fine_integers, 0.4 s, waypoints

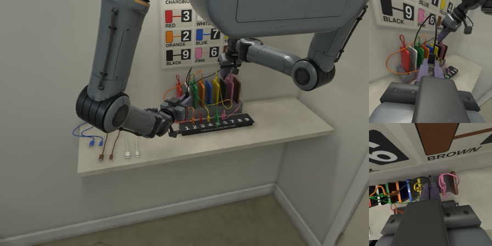R 555 -172 984, 50 0 -87, -1 -100 0, 6. L 399 55 962, 71 -71 0, -71 -71 0, 15. Base. Camera -553 337 1514, 80 -23 -56, -27 -96 1
55534,-17233,98370,30345,-86,8112,645,39950,5489,96218,17617,-7322,17608,1509,0,0,0

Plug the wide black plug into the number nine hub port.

55918,-17303,97986,30341,-81,8119,2,39968,5496,96216,17613,-7324,17606,8,-5,4,1
